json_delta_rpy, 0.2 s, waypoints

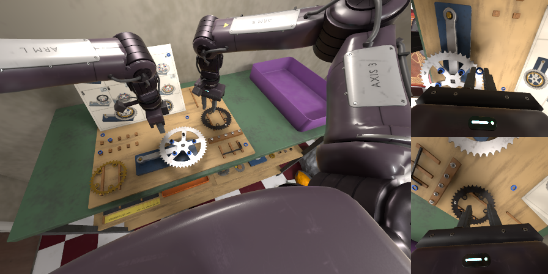R 544 -188 958, 0 0 -100, 71 71 0, 34. L 496 29 962, 0 1 -100, 100 0 0, 17. Base. Camera 124 -24 1388, 53 -19 -83, -33 -94 0

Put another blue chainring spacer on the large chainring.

{"right": {"position": {"x": 32.7, "y": -27.4, "z": -3.3}, "rotation": {"roll": 0.1, "pitch": 0.1, "yaw": -26.3}}, "left": {"position": {"x": -22.5, "y": -52.9, "z": -5.3}, "rotation": {"roll": -0.3, "pitch": 0.0, "yaw": 0.0}, "grip": 0.00}}
